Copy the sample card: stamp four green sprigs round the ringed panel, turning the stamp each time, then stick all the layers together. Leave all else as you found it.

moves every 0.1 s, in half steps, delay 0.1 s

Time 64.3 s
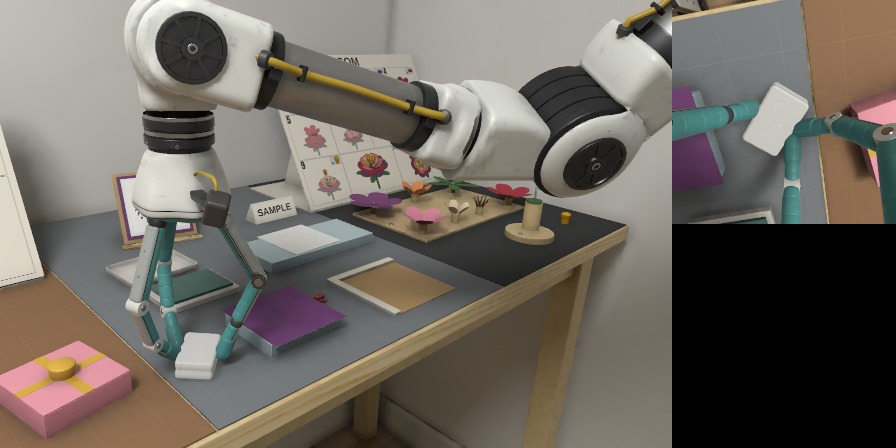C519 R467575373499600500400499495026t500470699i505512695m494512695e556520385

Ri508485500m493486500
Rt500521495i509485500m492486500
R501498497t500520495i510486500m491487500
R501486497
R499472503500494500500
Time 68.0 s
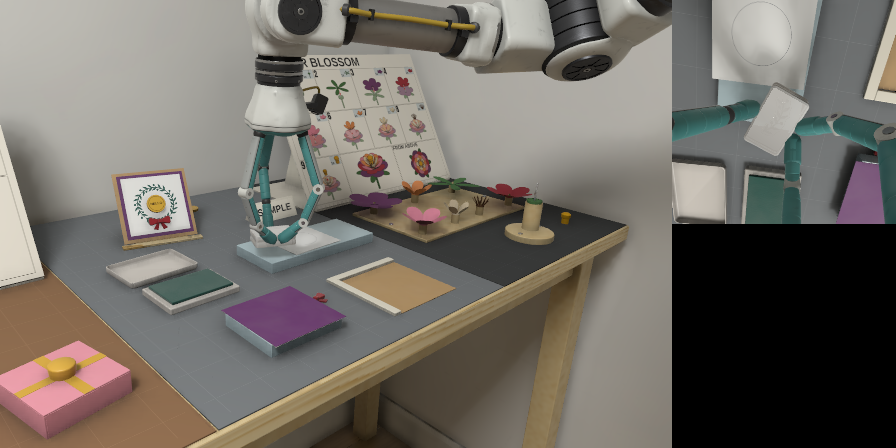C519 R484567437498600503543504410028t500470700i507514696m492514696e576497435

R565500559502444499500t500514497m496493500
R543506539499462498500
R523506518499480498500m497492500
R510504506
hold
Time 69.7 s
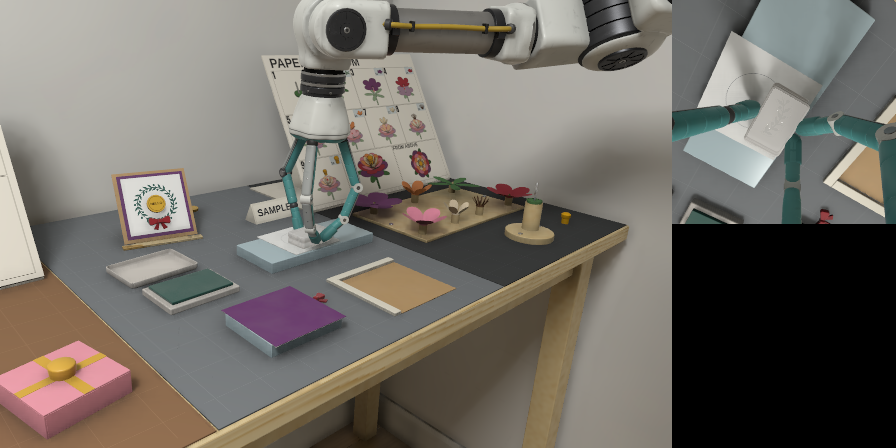C519 R495571447497600503571504429028t500471699i507514695m493514695e589494442

Rt500516497i501490500
R499498498
R499482498
R488472486500508500500t500515497i503491500m498492500
R466466466500520500500t500514497i504492500m496492500
R443472437500534500500t500512497i506493500m495494500
R421484417499548498500t500511498i507494501m493494501
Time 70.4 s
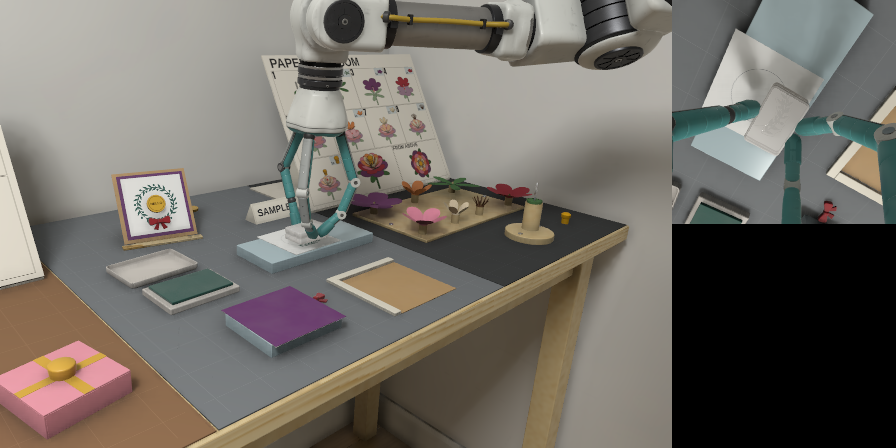C519 R493568445497600503568504427028t500470700i507514696m492514696e587493442

R407494404499556498500m493495501
R401498401500560500500t500512498i504493501m495494501
R402500398503560501500t500514497i500492499m500492499
R402500398501560502500t500515496i497491498m503491498
R405502401501558502500t500514496i498491498
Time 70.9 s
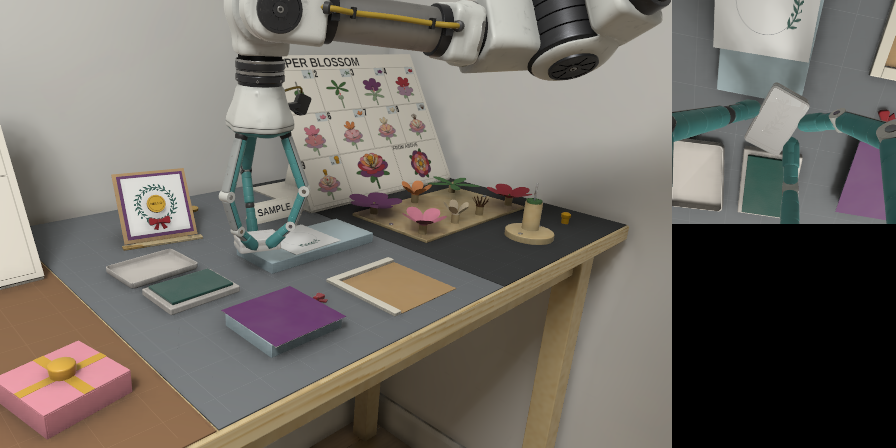C519 R475567428499600503536503407031t500470700i510514697m488514697e568497430

R412504408501556502500i499492499m501492499
R428512427503544501500
R455522453501528502500t500516496i497491498m504491498
R480528479i495490497m505490497
R496528493
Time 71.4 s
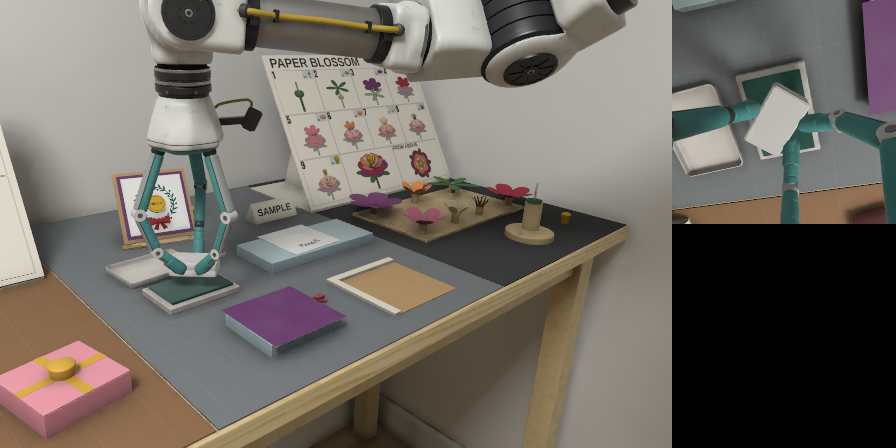C519 R458569411500600504502504400031t500470700i510514697m489514697e550497414

R501520497
R501512497
Rt500517496
Rt500518495i495490497m506490497
Rt500519495i494490497
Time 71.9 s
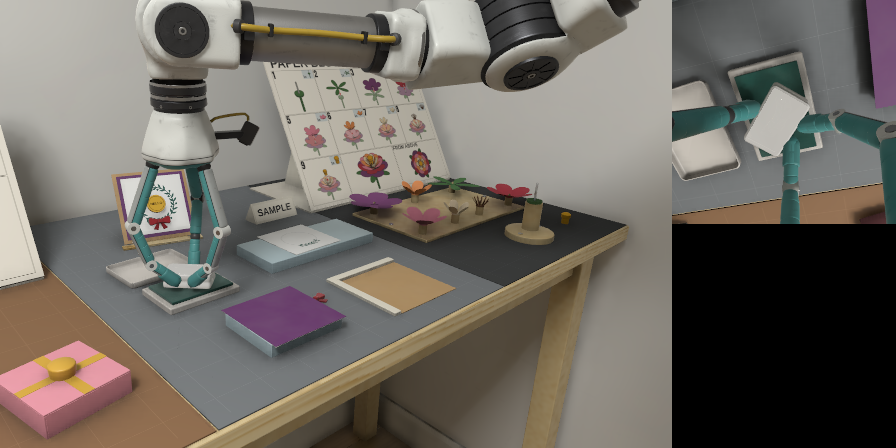C519 R458572410499600504500504400030t500470699i509514696m490514696e550498413

Ri493489497m506490497
R503504496t500521495i491487496m509488496
R503492496i490487496m509487496
R506478503499504498500
R522468525499516498500i491488496m509488496
R539466554500534500500i493487496m508487496
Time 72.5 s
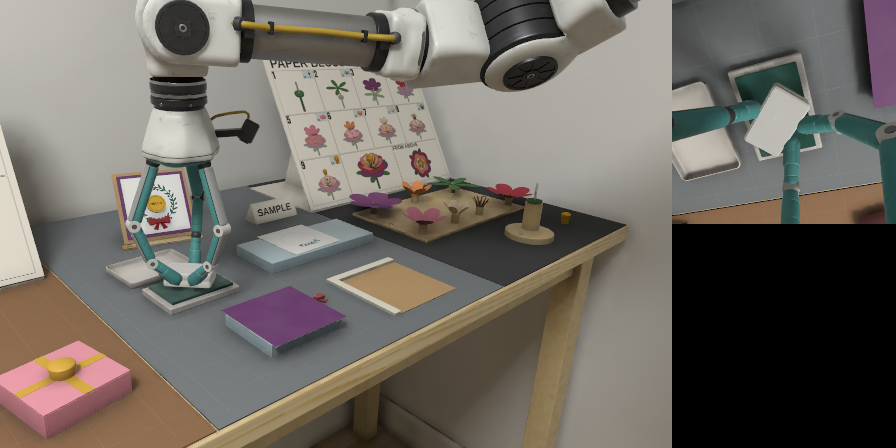C519 R458571411500600504499504400029t500471699i509514696m490514696e550498413

R559474582500550500500t500520495i494487496m507488496
R572484600500562500500t500519495i495488497m506488497
R578488611500568500500m505489497e567510551
R581492611500570500500
R579492608500568500500t500518496
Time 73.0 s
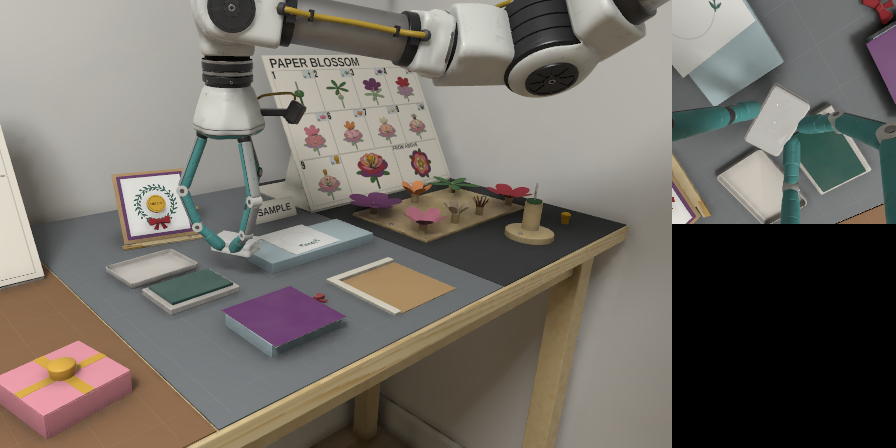C519 R471567429501600503462503408030t500471699i509514696m489514696e561500422

R572492600500562500500
R556498577501548497500
R538506550501534497500
R518506527
hold
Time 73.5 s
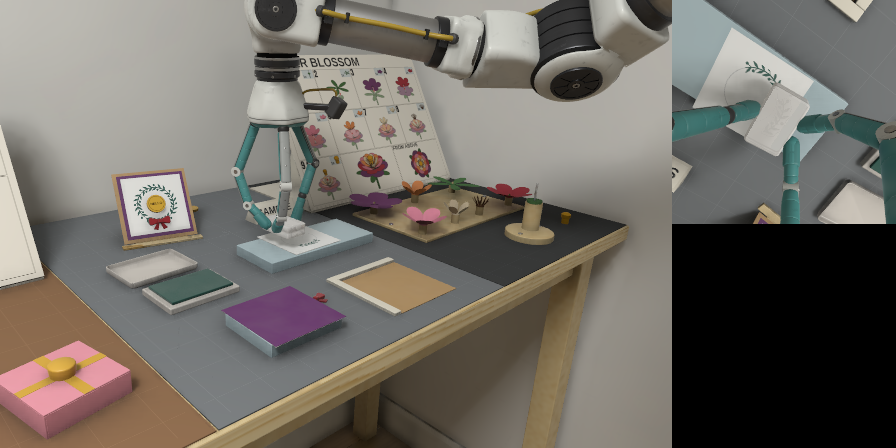C519 R483567446502600503431503428030t500471699i509514696m489514696e571502428

hold
R501498497
Ri496489497
hold
R501502497
R501508497501502502500
R501514497
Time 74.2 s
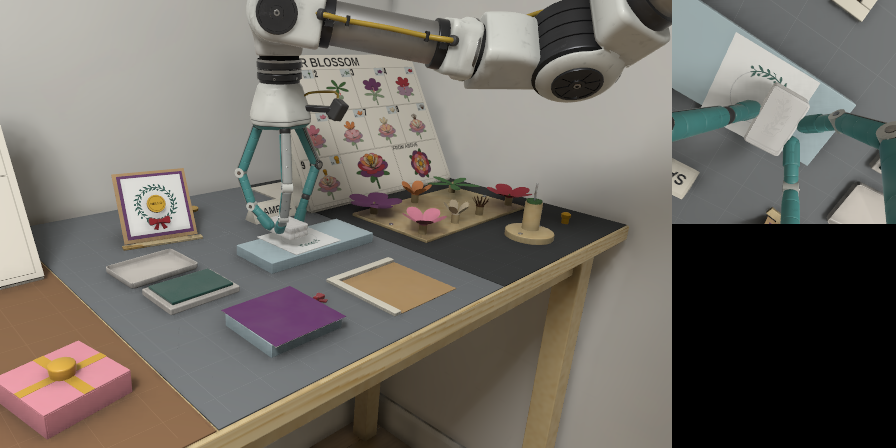C519 R484568447503600503430504429030t500471699i509514696m489514696e572502428

R501516497
R501516497
R501516497
R501512497
hold
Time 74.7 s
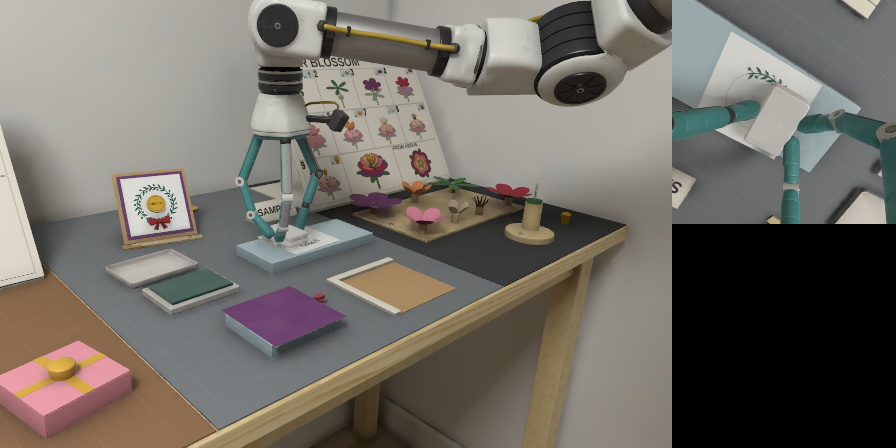C519 R484571447502600503429504430030t500471699i509514696m490514696e572503428

R501508497t500519495i494488497m506488497
hold
Rt500520495i493487497m507488497
Rt500521495
R501504497i492487496m508487496
R501490497i493487496
R497476490497504499500
R479468468498518501500t500520495i494487497m507488497
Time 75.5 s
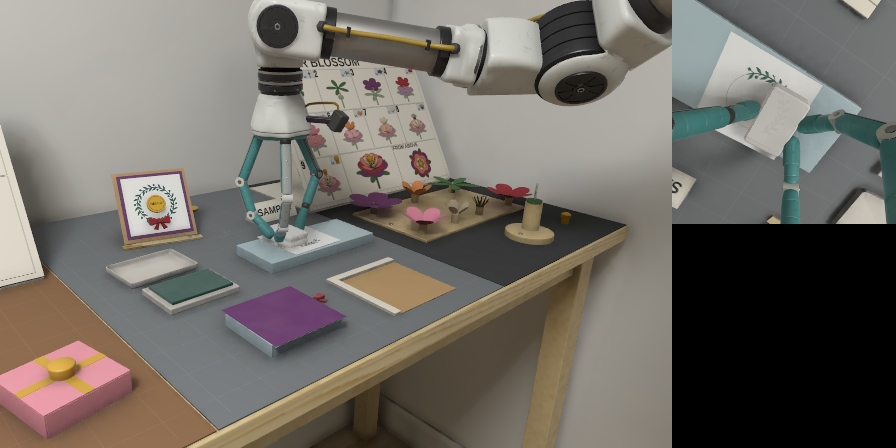C519 R484571447502600503429504430029t500471699i509514696m490514696e572503428

R456468442498536501500
R434480413500554500500
R420490398500566500500
R412496388500572500500
R411500386502574499500t500519496i495488497m505488497
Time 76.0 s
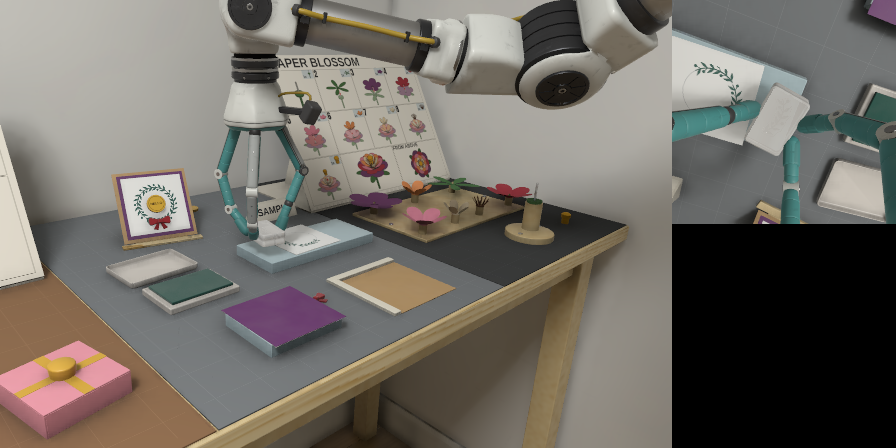C519 R475567436502600501413503450030t500471699i509514696m490514696e563504421

R415502389502572499500
R421506397502566499500t500518496m505489497
R443516426501548502500i496489497
R469528458t500517496i497489498m504490498
R489532483i497490498m503490498
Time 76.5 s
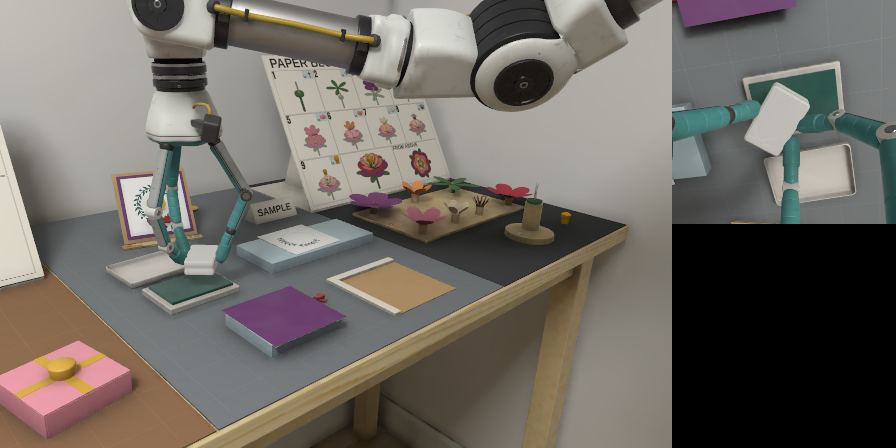C519 R458568415504600500400504496030t500471700i509514696m490514696e546502403

R499528494
R501516497t500516496i498490498
R501508497500500500500m502490498
hold
R501508497t500517496i497490498m504490498
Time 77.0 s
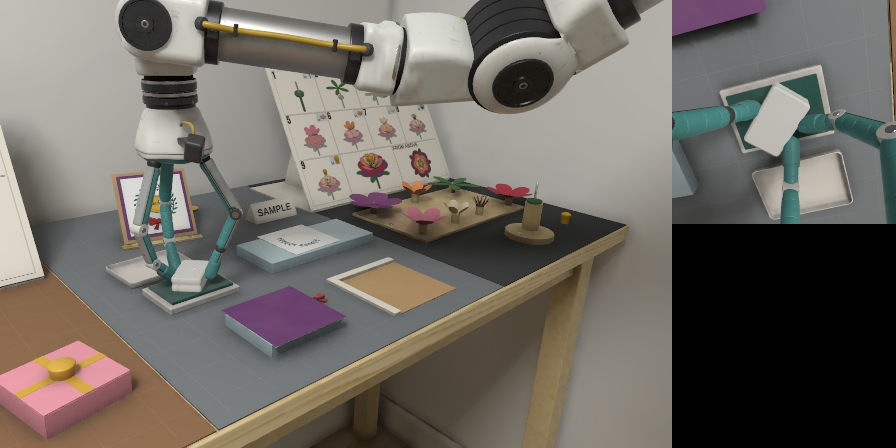C519 R456572413503600501400503500030t500471699i509514696m489514696e545502400

Rt500519495i495489497m505489497
Rt500520495i494489497m506489497
R501500497
R501486497i494488497m507488497
R510474511500508500500t500520495
R526466536500520500500
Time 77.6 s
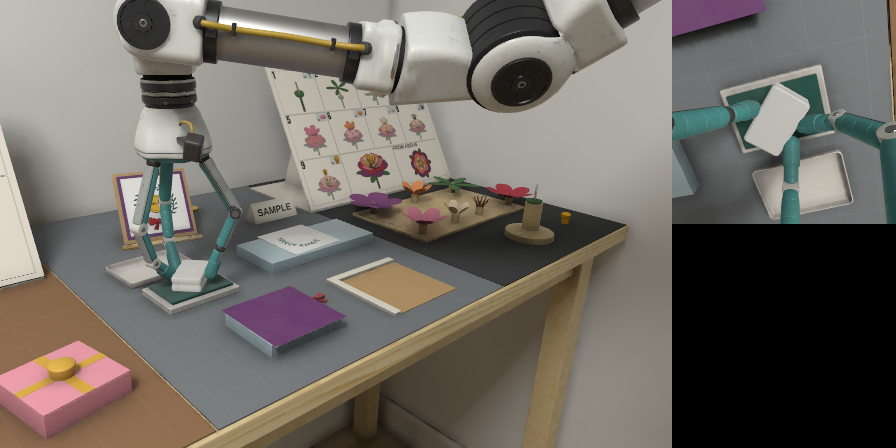C519 R456572413503600500400503501030t500471699i509514696m490514696e545502400

R543468565501534502500m506488497
R559480591500544500500e545512551
R566488605500552500500t500519495i495489497m505488497
R570492612500556500500
R570492612500556500500
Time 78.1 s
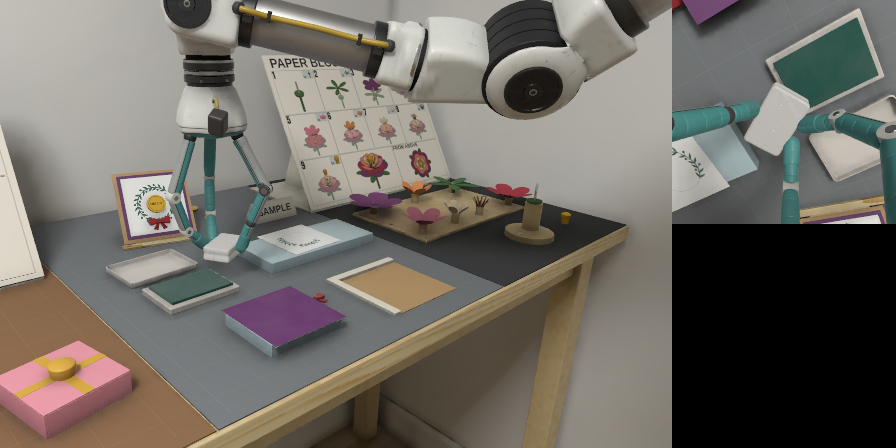C519 R466567429503600499404503527030t500471699i509514696m490514697e552505408

R570492612500556500500
R569492611500556500500
R566494605500554500500
R555496589502546499500
R540504563501532497500
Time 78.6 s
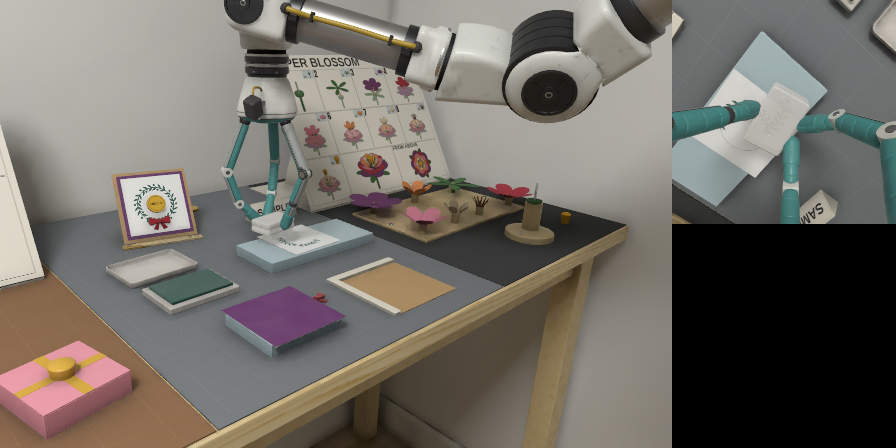C519 R480566452502600498422503562030t500471699i509514696m490514697e561507416

R523506535501520497500
R510504515
R504500503
hold
hold
hold
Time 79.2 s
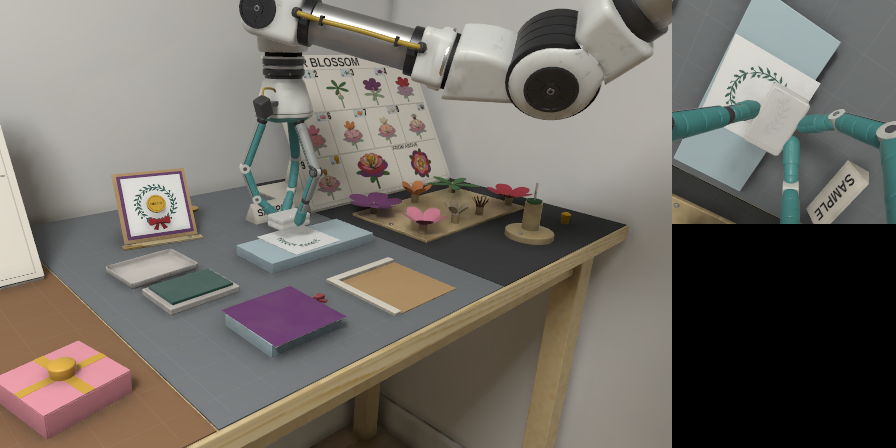C519 R484568458503600498430504571030t500471699i509514696m490514697e563506418

R501504497501500502500
R501512497
R501516497
R499516498
R499516498
R501514497
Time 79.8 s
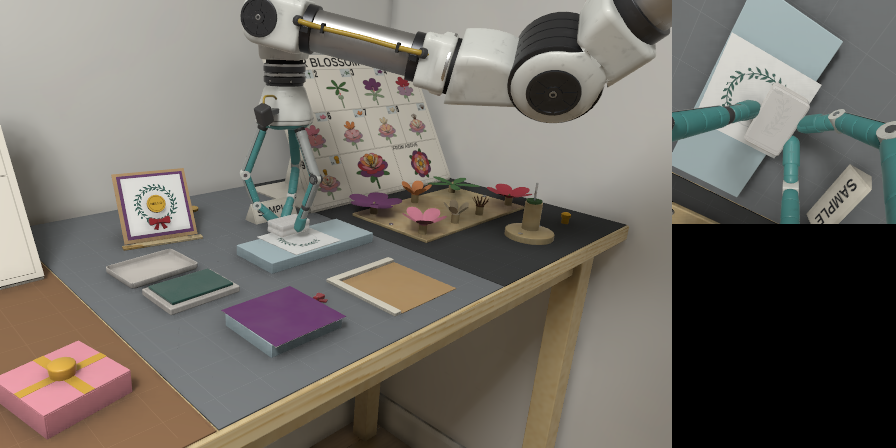C519 R484570458502600498430503571030t500471699i509514696m490514697e564507418

hold
R501508497
Rm506488496
hold
Rt500520495i494488497m507488496
hold
R503498496t500522494i492487496m509487496
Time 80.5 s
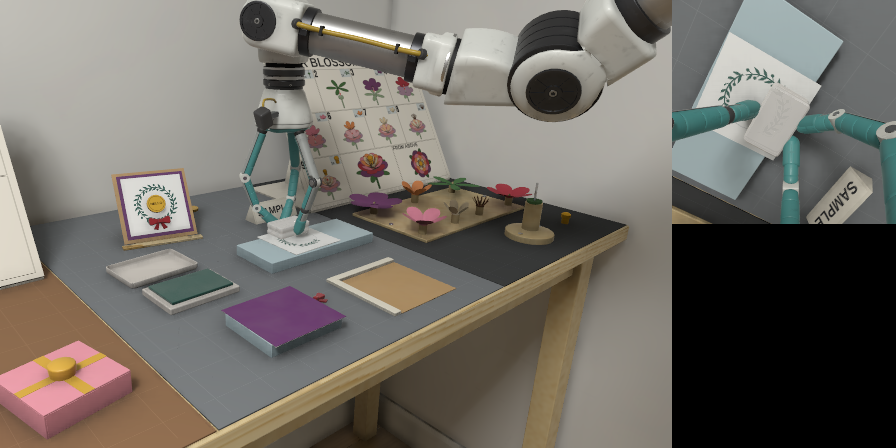C519 R484571459502600498430503571029t500471699i509514696m490514696e563507418

R502484495
R493472481500508500500
R478466457500520500500m508487496
R462470427500534500500t500521495i493488497
R447484403500548500500
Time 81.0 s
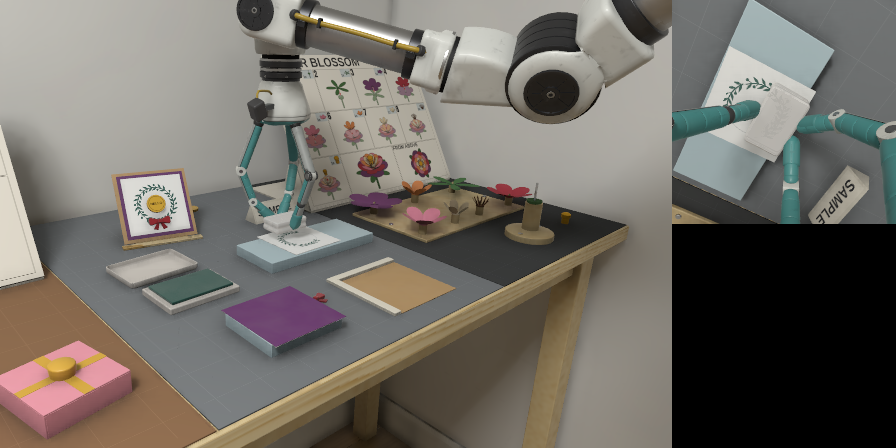C519 R482568455502600497434503575029t500471699i509514696m490514696e563507417

R438494386500556500500e455510435
R433498379500560500500t500520495i494488497m507487497
R432500378500560500500m506488497
R432500378500560500500t500519495i495489497m505488497
R436502382500558500500
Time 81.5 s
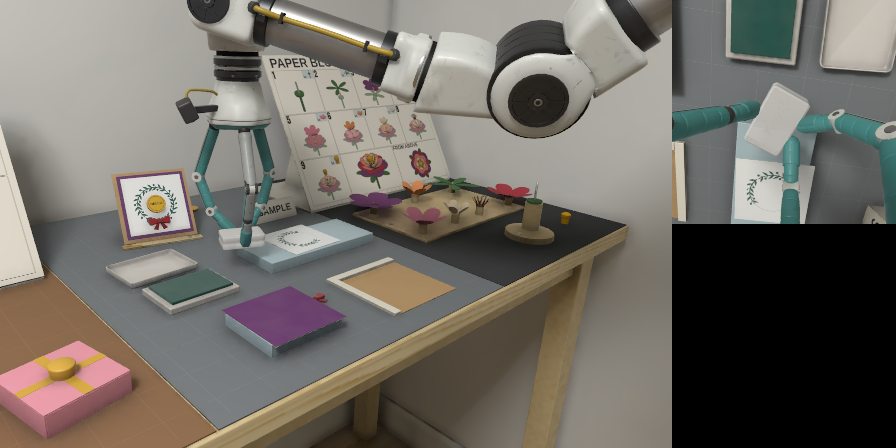C519 R469567433501600497468503595030t500471699i509514696m490514696e554509404

R441504391500554500500t500518496i496489498
R455512413500544500500
R472524447
R487530475501514502500m504489497
R496530493i496490497
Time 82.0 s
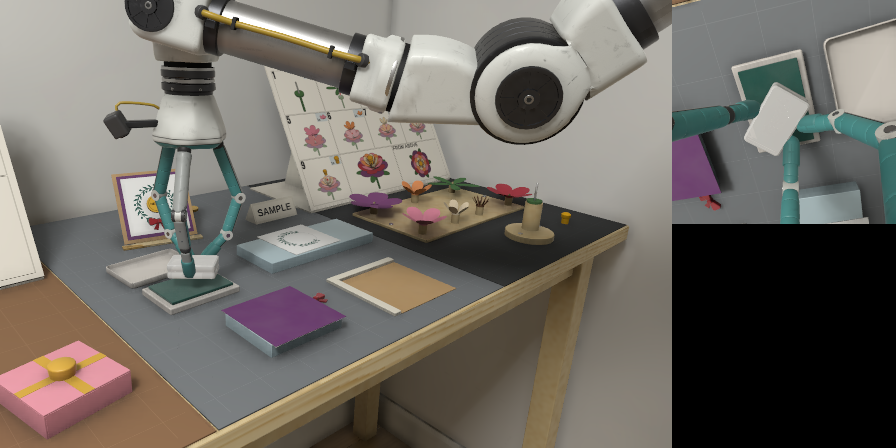C519 R459570415500600497499503600030t500470699i509514697m490514696e545508389

R499520498t500517496
R501510497i497490498m503489498
Rt500518496m504489498
R501508497t500519495i496489497m506488497
hold
hold
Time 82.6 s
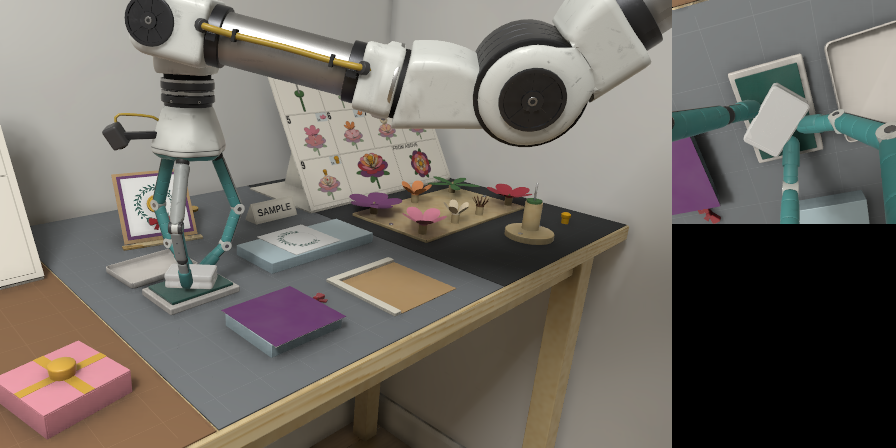C519 R458572414499600497501503600029t500471699i509514696m490514696e545509388

R502492499t500520495i495489497m507488496
R506476503500502500500t500521495i493488497m508487496
R524468524500512500500i492487497m509486496
R546466550500526500500
R569476577500540500500i493488496m508487496e540524533
R581484595500550500500t500520495i494488496m506488496e547526539
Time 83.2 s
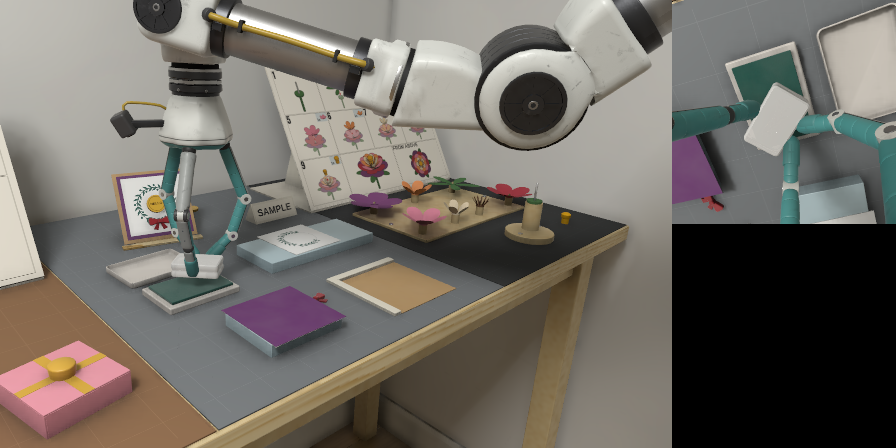C519 R461569418499600497506503600029t500471699i509514697m490514696e547510389

R590492604500554500500t500519495i496489497m505488497
R591492606500556500500t500518496m504489497
R593494605499556498500i497490498
R591492606501556497500
R588494603501554497500
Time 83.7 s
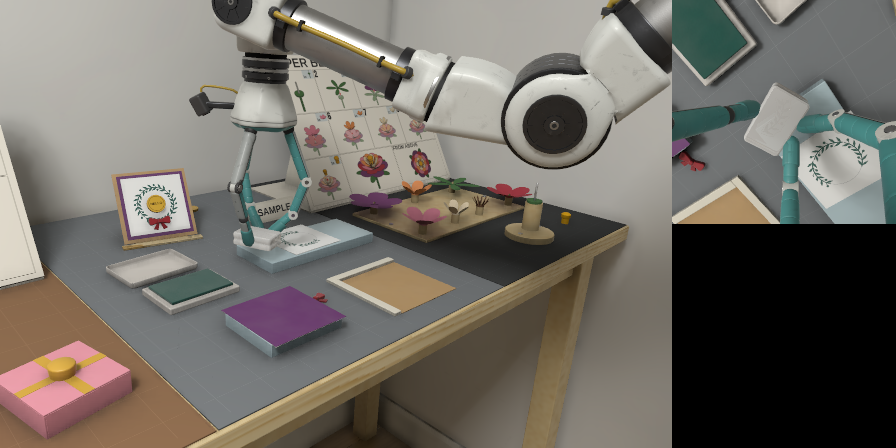C519 R479567439497600497542504591030t500470699i509514697m490514696e558516396

R583496594500550500500e535506536
R563500573500540500500e527504531
R544504549500526500500
R522506525502514499500m504489498
hold
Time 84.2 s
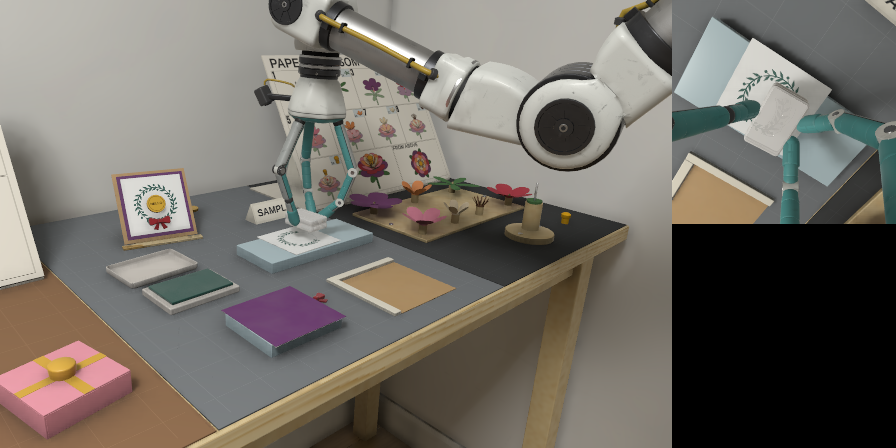C519 R494567457496600497569505572030t500470699i509514697m490514696e564518402

Rt500517496m504490498
hold
hold
R501504497499500498500
R501510497
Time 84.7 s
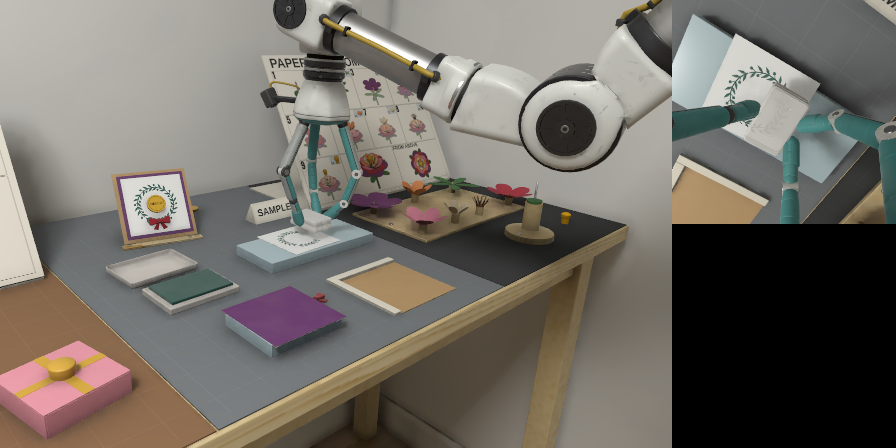C519 R495568458497600498571504570030t500470699i509514697m489514697e565518402

R501514497
R501514497
R501514497
R501514497502500499500
hold
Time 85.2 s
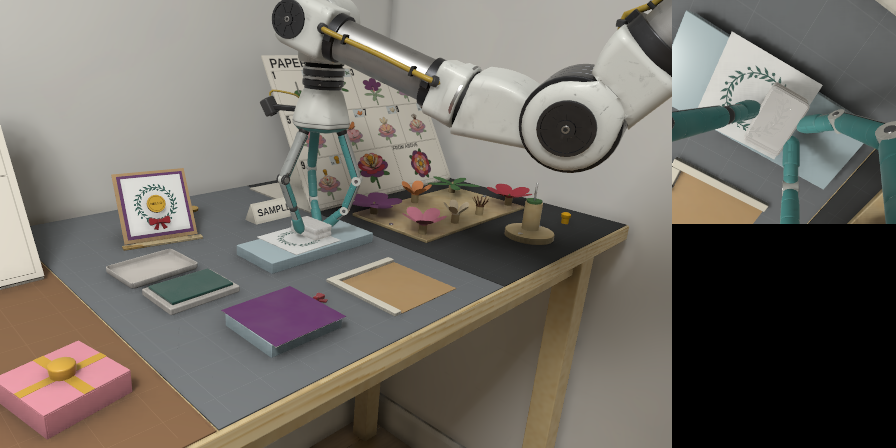C519 R495571458497600497571504570030t500470699i509514697m489514697e565518402

hold
hold
R501490497
R499474494499496498500
R492464472500480500500
R483458446500458500500
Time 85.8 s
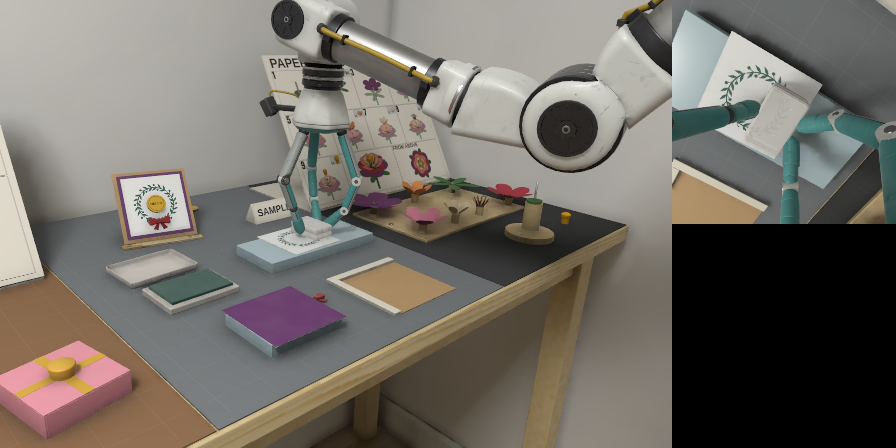C519 R495570458498600498571503571030t500470699i509514697m489514697e565518402

R474472415502436499500
R466486396502420499500
R461498387502410499500e510514484
R461500383502406499500e509512486
R461500383502406499500e506508490
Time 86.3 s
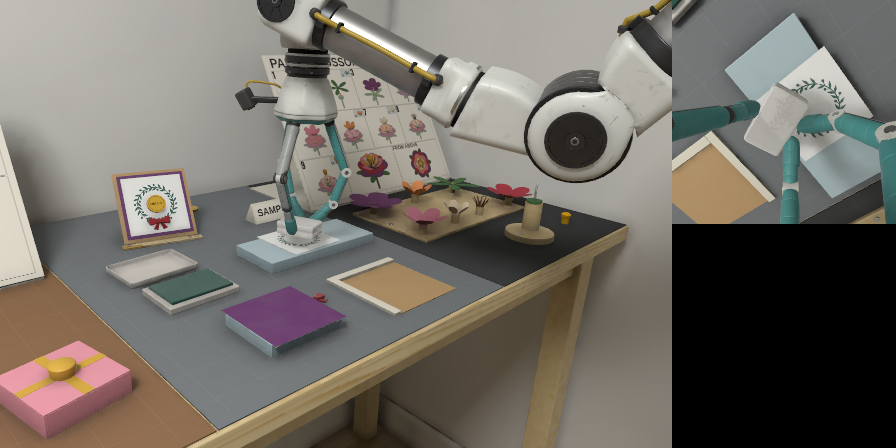C519 R490566443499600498535502594030t500470699i509514697m489514697e565520398

R462502380500406500500
R462504380499406498500
R463504382497406499500
R461502383499406498500
R461502383497406499500
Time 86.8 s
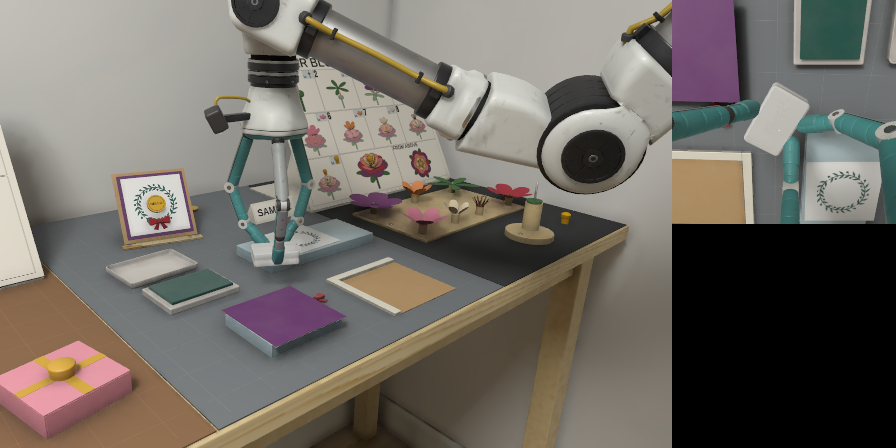C519 R482566419501600499469501595030t500470699i509514697m489514697e565522396

R461504383497406499500
R461504383497406499500
R461504383499406498500
R461504383499406498500
R463504382496408497500e460474492
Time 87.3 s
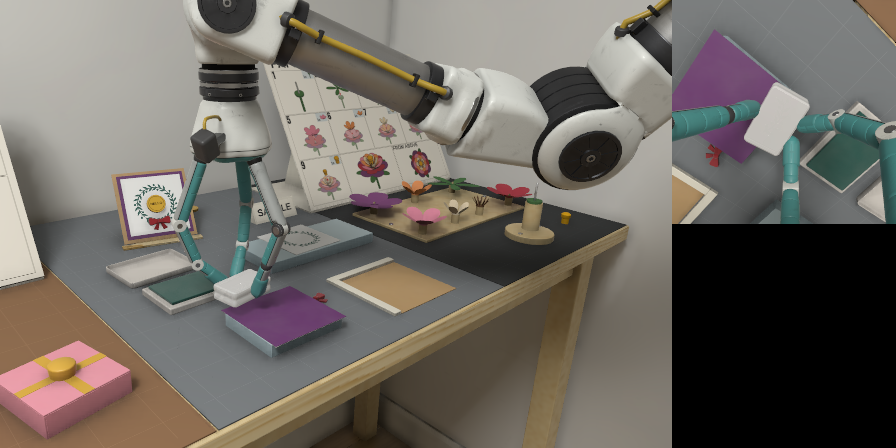C519 R474567396502600500416502555030t500470699i509514697m489514697e560520393

R464508388496410497500
R470518407497428499500
R480532436497448499500
R490534463498472501500
R495528482t500513497i498493498m502493498
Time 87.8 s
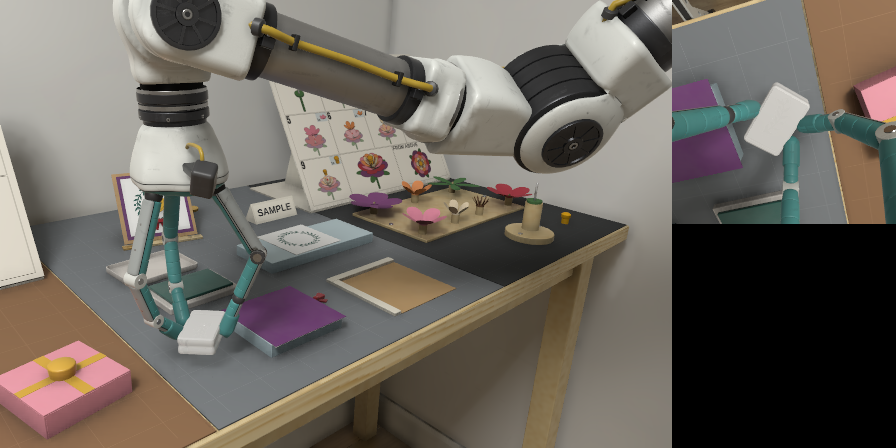C519 R467571375504600501400504500030t500470699i509514697m489514697e553515390

R499518494t500504499i499497499m501498499
R501512497t500499500i501500500m499500500
R502506499500500500500t500499500i501500500m499500500
Rt500499500i502501500m498501500
Rt500498500i503501500m497501500
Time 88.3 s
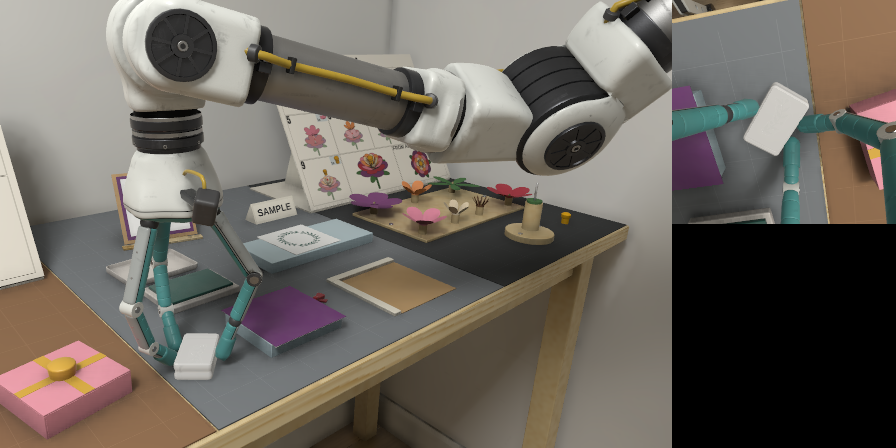C519 R467575373504600500400504495033t500468700i510515697m489515697e553516390

Rt500495500i509503501m491503501
Rt500490500i518505502m484504502
Rt500493500i517504502m484503502
Rt500498500i512502502m489502502
Rt500503500i506500501m494500501
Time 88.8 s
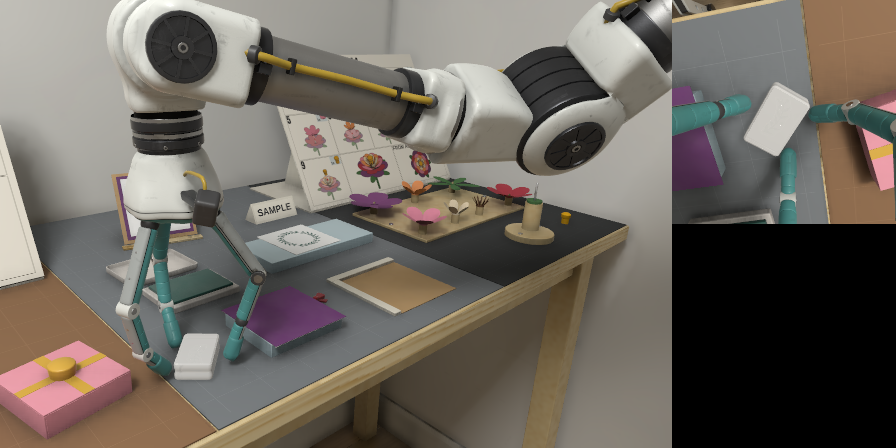C519 R467575373504600500400504495058t500459700i526519698m474519698e553516390

hold
Rt500502500i502499500
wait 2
R501492497
R501486497
R501476497
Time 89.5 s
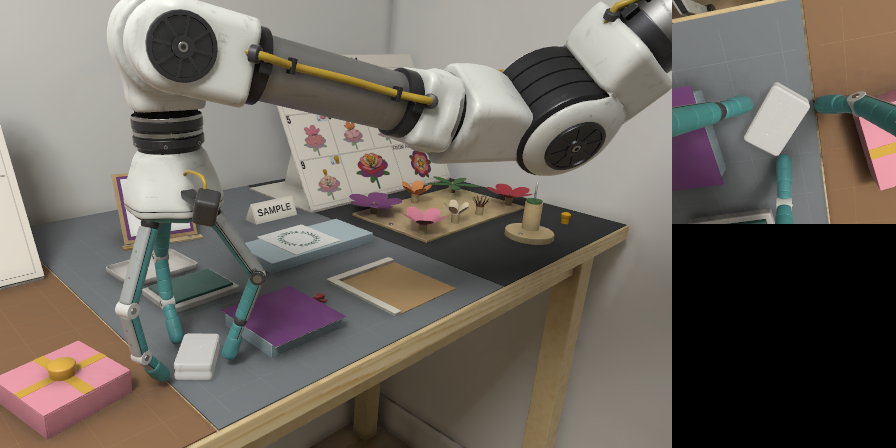C519 R467575373504600500400504495062t500462700i532519699m468519699e553516390

R502468499500498500500t500497500i503502500m497502500
R504464503503494496500t500492500i507504500m492504500
R511462508504488495500t500487500i512507500m488507500e489478526
R521466518508480489500t500484500i514508500m485508500e487468545
R530474527510470486500t500483500i516509500m485509500e488460560
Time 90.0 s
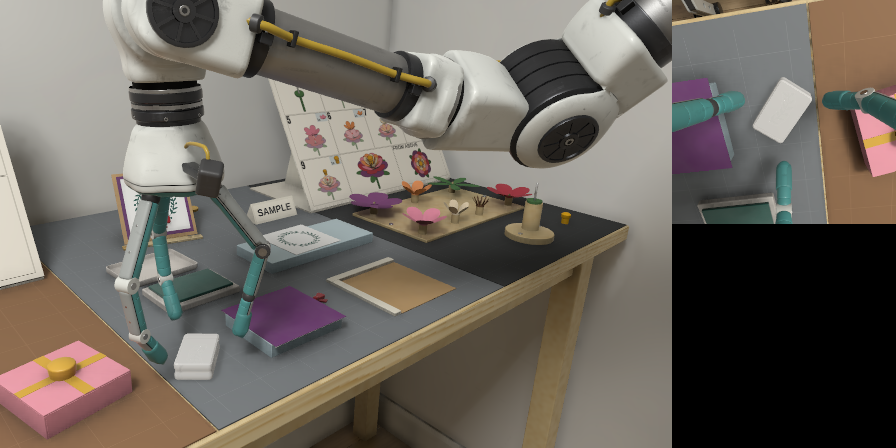C519 R468569374505600502401505491083t500452700i541524699m459524699e552514391

R538480534513464482500t500488500m489506500e486456564
R542484537514462479500e486452564
R542486537513460477500e486448559
R542486537512460476500e484446556
R542486537509460475500e485444553
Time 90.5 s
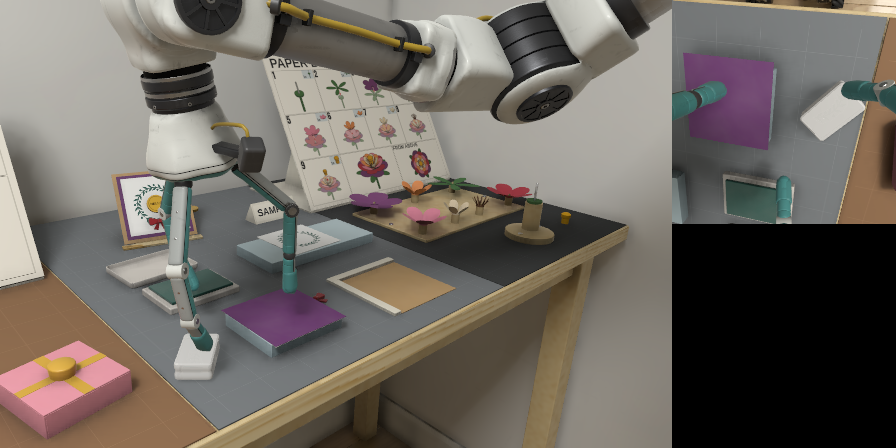C519 R476565382516598514408520467113t500437700i554531699m446531699e550506404

R542486537508462473500e485442549
R542486537508464473500e485440544
R539488536507466474500e485440540
R534490530506470477500e484444535
R529490525503474480500e484446531
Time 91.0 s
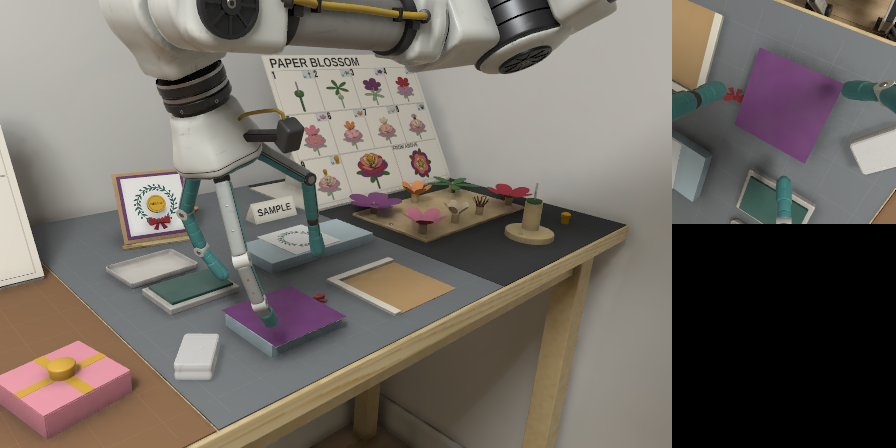C519 R485562391528593526424538446113t500437700i554531699m446531699e547494414

R523492518503480485500e487454523
R518492513502486487500e490464514
Re493478508
hold
hold
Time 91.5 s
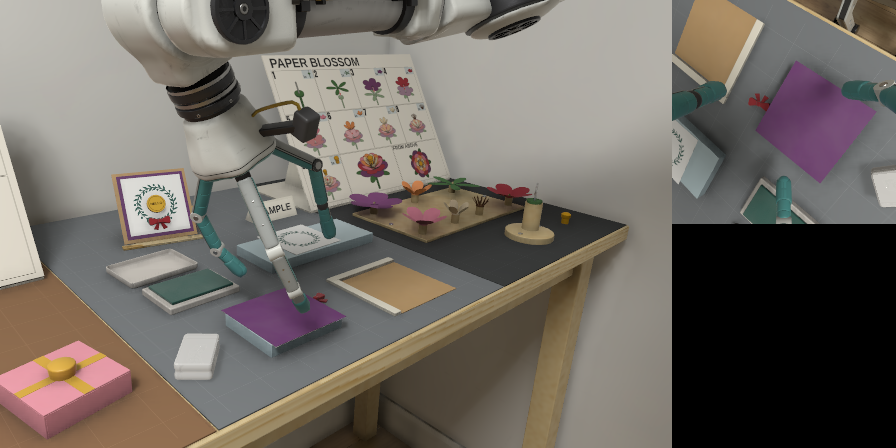C519 R490561395533589531435545439113t500437700i554531699m446531699e545485418

hold
R505510502e501490506
R511522508e503482514
R516534514e501474520
R519538515e501474520
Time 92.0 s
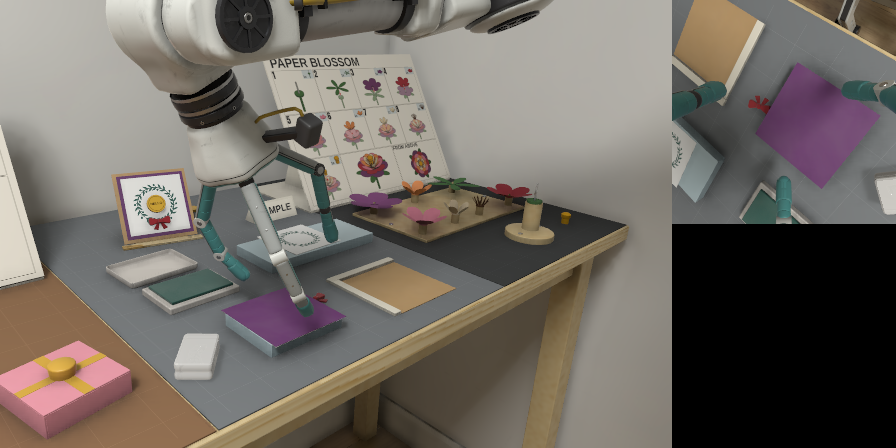C519 R491563396534589531436546439113t500437700i554531699m446531699e545484419

R515534512e502476517
R511526508t500502500i497499500m503499500e499480512
R505516502t500508500i492496500m508496500e496482505
R501508497t500501500i499499500m501499500e492482502
R498502496t500505500i493496500m507496500
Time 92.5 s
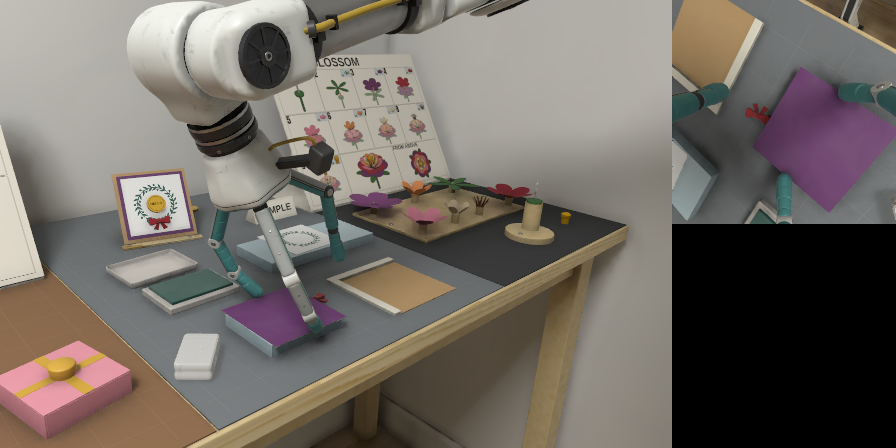C519 R493569398533589531435546439104t500442700i550529699m449529699e544479422

hold
Rt500506500i493497500m507497500
hold
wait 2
Re498492501
R501496497
